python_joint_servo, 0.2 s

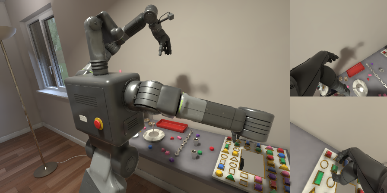R joints 53 63 -72 79 55 -38 35, 533 -449 64, 0 0 -100, 99 -12 0, 39, tips 15 20 125, 23 74 126, 6 74 125, -10 41 64, -22 40 58. L joints 128 4 -77 76 88 -103 72, 420 -66 591, 0 0 -100, -100 0 0, 96, tips 15 12 123, 21 -106 124, 4 -106 125, -13 -107 122, -28 -104 102. Torso joints 377. Base. Camera -379 -496 608, 76 58 -29, 58 -81 -9
right.servo_j([0.922, 1.097, -1.262, 1.372, 0.967, -0.670, 0.609])
right.gripper.move(0.039)
right.move_thumb(0.015, 0.020, 0.125)
right.move_index(0.023, 0.074, 0.126)
right.move_middle(0.006, 0.074, 0.125)
right.move_ring(-0.010, 0.041, 0.064)
right.move_little(-0.022, 0.040, 0.058)
left.servo_j([2.237, 0.067, -1.337, 1.320, 1.530, -1.803, 1.252])
left.gripper.move(0.096)
left.move_thumb(0.015, 0.012, 0.123)
left.move_index(0.021, -0.106, 0.124)
left.move_middle(0.004, -0.106, 0.125)
left.move_ring(-0.013, -0.107, 0.122)
left.move_little(-0.028, -0.104, 0.102)
torso.move(0.377)
base.move(0.000, 0.000, 0.000)

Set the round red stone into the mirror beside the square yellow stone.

right.servo_j([0.858, 1.127, -1.230, 1.597, 0.712, -0.835, 0.998])
right.move_ring(-0.010, 0.041, 0.065)
right.move_little(-0.022, 0.039, 0.058)
